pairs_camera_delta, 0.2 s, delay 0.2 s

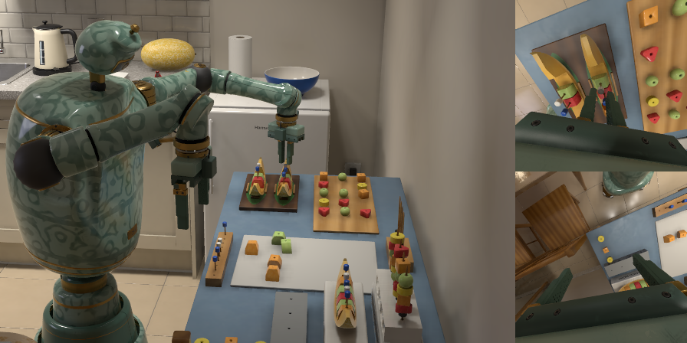R -127 77 1416, -1 93 36, 25 -35 90, 110. L 90 -37 2308, -1 94 34, 82 20 -53, 18. Base. Camera 1721, 1 -93 -37

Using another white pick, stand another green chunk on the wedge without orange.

R: position x=+0 y=+0 z=+0 | L: position x=-25 y=-7 z=-72 rotation rx=-0.7 ry=-1.8 rz=-0.4 grip=+11 | base forward=+0 left=+0 turn_left=+0.0
